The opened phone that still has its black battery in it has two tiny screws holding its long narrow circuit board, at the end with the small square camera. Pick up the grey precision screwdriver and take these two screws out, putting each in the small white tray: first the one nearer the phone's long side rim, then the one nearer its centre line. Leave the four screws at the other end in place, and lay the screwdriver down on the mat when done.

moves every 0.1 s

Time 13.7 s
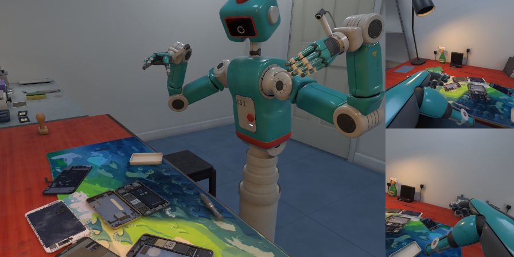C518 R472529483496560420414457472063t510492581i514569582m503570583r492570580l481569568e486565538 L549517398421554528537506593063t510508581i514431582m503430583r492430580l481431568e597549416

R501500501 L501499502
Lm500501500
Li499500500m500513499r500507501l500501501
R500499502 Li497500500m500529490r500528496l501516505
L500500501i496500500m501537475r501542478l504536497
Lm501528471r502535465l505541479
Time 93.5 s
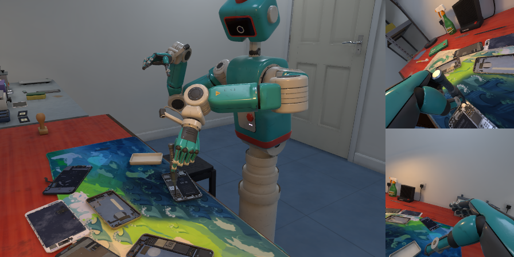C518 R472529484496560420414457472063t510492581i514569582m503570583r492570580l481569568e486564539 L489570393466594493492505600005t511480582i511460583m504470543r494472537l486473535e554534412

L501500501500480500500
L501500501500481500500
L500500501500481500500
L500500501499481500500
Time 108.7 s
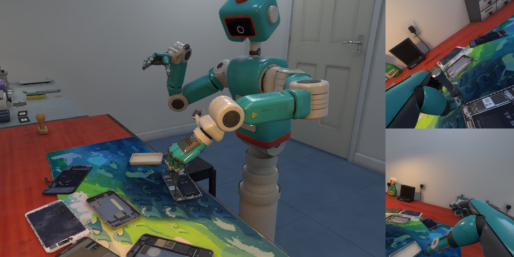C518 R472529484496560420414457472063t510492581i514569582m503570583r492570580l481569568e486564539 L490571392475592531581503558005t510481582i511461583m504470543r494472537l486473535e565536409

L502500502500480500500
L502500502500480500500
L502501501500480500500
L502500501500480501500
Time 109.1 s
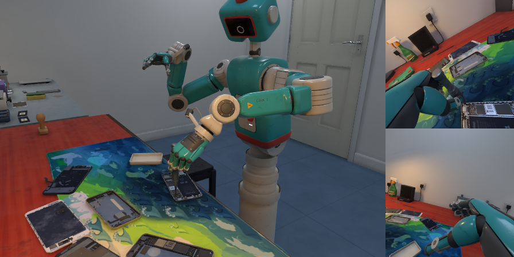C518 R472529484496560420414457472063t510492581i514569582m503570583r492570580l481569568e486564539 L490571392467592522561503579005t510481582i511461583m504470543r494472537l486473535e566534409

L502500502500480501500
L502501502500481500500e493497500
L502501502500481500500
L502500502500480500500
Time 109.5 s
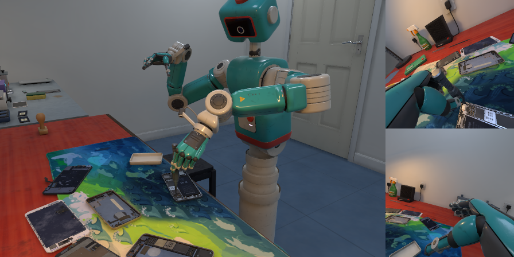C518 R472529484496560420414457472063t510492581i514569582m503570583r492570580l481569568e485564539 L490571392461591512537503593005t510481582i511461583m504470543r494472537l486473535e565533409

L501500502500480500500
L501500501500480500500
L501500502500480500500
L502500502500481500500
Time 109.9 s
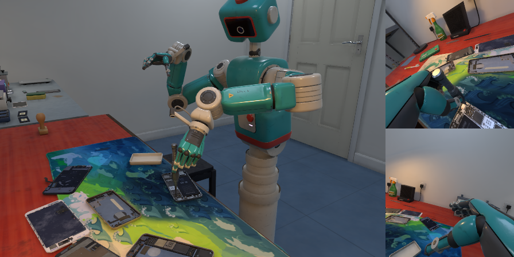C518 R472529484496560420414457472063t510492581i514569582m503570583r492570580l481569568e485564539 L490571392459591501509503600005t510481582i511461583m504470543r494472537l486473535e561533410

L502500502500481500500e484498503
L501500502500480500500
L501500502500480500500
L501500502500481500500t502490497i501509497
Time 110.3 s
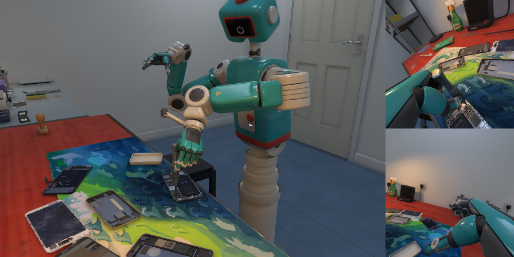C518 R472529484496560420414457472063t510492581i514569582m503570583r492570580l481569568e485564539 L491571392461591490481503598005t510481582i511461583m504470543r494472537l486473535e555532411

L501500502499481500500
L501500502499481500500
L501500502500481500500e480499509
L500500501500481500500
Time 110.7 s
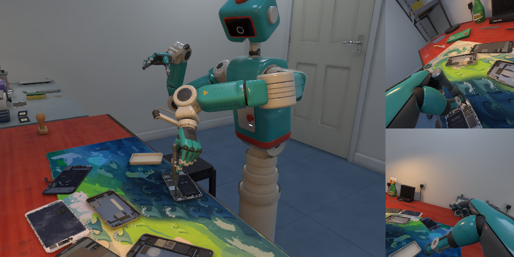C518 R472529484496560420414457472063t510492581i514569582m503570583r492570580l481569568e485564539 L491571393465591479454503589005t511480582i510460583m504470543r494472537l486473535e548532414

L501500501500481500500
L501500501500480500500
L501500502500480500500
L501500502500481501500t499491497
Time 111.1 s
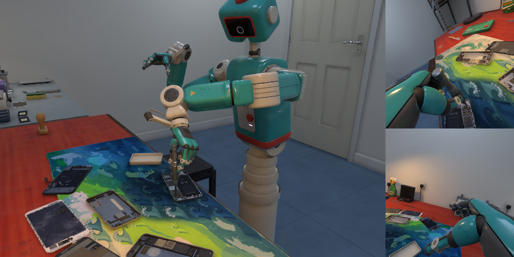C518 R472529484496560420414457472063t510492581i514569582m503570583r492570580l481569568e486564539 L491571393473591470431503572005t511480582i510460583m504470543r494472537l486473535e541533418

L501500501500481501500
L501500501500481500500
L501500501500482500500
L502500501500489500500
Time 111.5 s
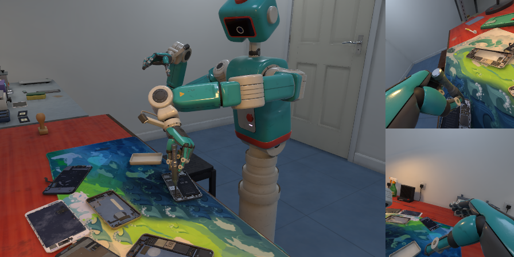C518 R472529484496560420414457472063t510492581i514569582m503570583r492570580l481569568e485564539 L490571393481591464415503552005t510480582i510460583m504470543r494472537l486473535e533535424

L502500501500496500500
hold
hold
L503498500
L503496500500502500500
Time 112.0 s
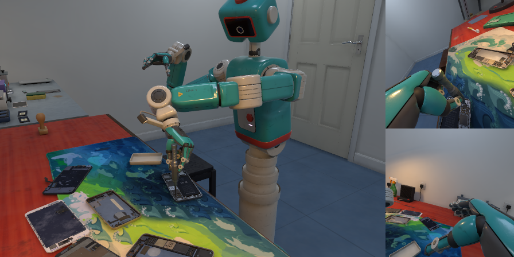C518 R472529484496560420414457472063t510492581i514569582m503570583r492570580l481569568e485564539 L490570393482591463414503551005t510481582i510460583m504470543r494472537l486473535e532535425

L503496500500515500500
L503497500500529500500e524491479
L504498500500535500500
L503499500500536500500
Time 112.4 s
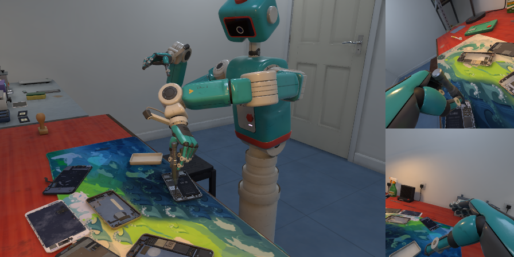C518 R472529484496560420414457472063t510492581i514569582m503570583r492570580l481569568e486564539 L491569393471591471436504576005t509480581i510460583m504470543r494472537l486473535e541532418

L502500499500537500500t502490497
L502499499500537500500
L502499499500537500500e528500488
L501499499500536500500
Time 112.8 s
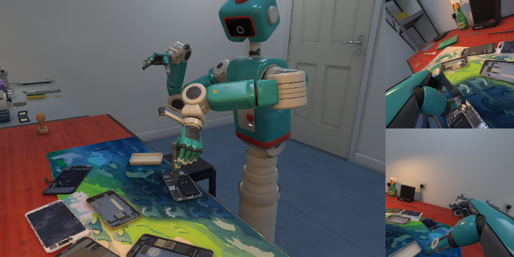C518 R472529484496560420414457472063t510492581i514569582m503570583r492570580l481569568e486564539 L491569393460591490484504599005t510480582i510460583m504470543r494472537l486473535e555532411

L501499498500536500500
L500500499500537500500
L500500499500537499500
L500500499500537499500
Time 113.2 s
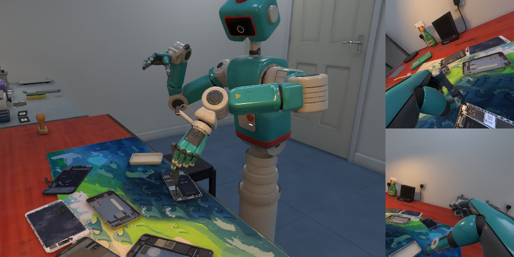C518 R472529484496560420414457472063t510492581i514569582m503570583r492570580l481569568e486564539 L490570392462592512537503593005t510480582i510460583m504470543r494472537l486473535e565533409

L500500499500537500500
L500499500500536500500
L499499500500536500500
L499499500500537500500
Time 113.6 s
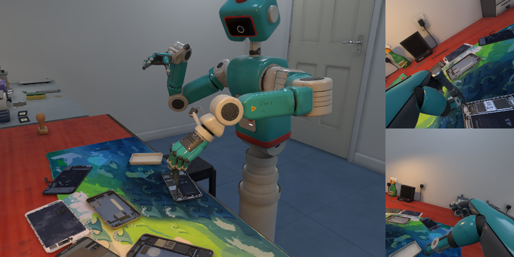C518 R472529484496560420414457472063t510492581i514569582m503570583r492570580l481569568e486564539 L490570392473592530578502562005t510480582i510460583m504470543r494472537l486473535e566535409

L499500500500538500500
L499500502500536500500
L499500504500523501500
hold
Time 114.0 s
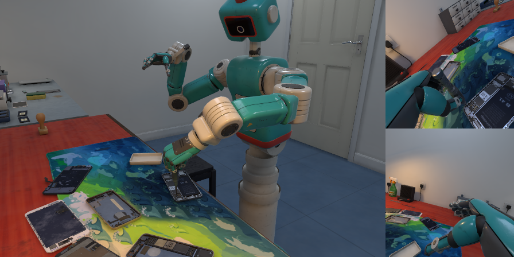C518 R472529484496560420414457472063t510492581i514569582m503570583r492570580l481569568e486564539 L489570392489591539598503521005t510480581i510460583m504470543r494472537l486473535e555539411

hold
L502499501499500500500
L502499501
hold
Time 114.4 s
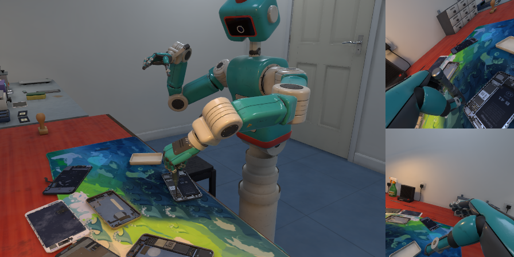C518 R472529484496560420414457472063t510492581i514569582m503570583r492570580l481569568e486564539 L490570392489591539598503520005t510480581i510460583m504470543r494472537l486473535e555539411

hold
L501499502500500501500
L500499503
hold
L501499502
hold
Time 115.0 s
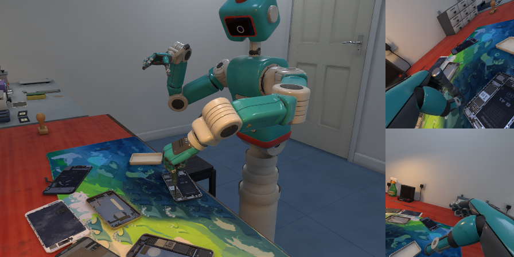C518 R472529484496560420414457472063t510492581i514569582m503570583r492570580l481569568e486564539 L489570392488591539598504520005t510480581i510460583m504470543r494472537l486473535e555539411

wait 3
L501500503
L501501503
L502502502
Lt500491498
